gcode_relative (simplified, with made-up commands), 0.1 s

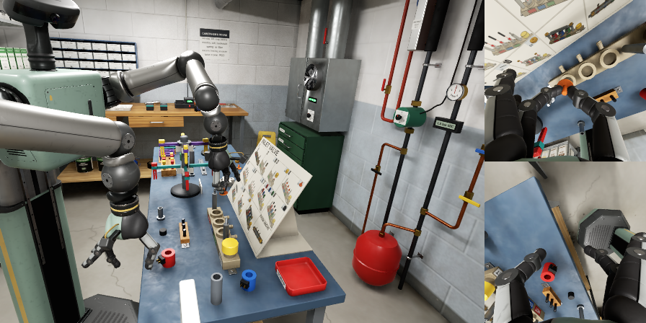R 426 -241 87, 1 0 -100, -99 -13 -1, 61, tips 0 -41 144, 23 100 131, 0 38 146, -23 102 129. L 573 103 145, 10 9 -99, -22 -97 -11, 4, tips 0 11 144, 23 -81 144, 0 -10 146, -23 -81 144. Base. Camera 758 -742 564, -13 93 -35, 99 16 5

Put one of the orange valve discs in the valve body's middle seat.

T1 G91 G1 X0.0 Y-0.4 Z-0.1 A0.0 B0.0 C0.0 S61.8
T2 G91 G1 X1.1 Y-15.8 Z-15.4 A-0.2 B0.0 C-0.6 S0.0
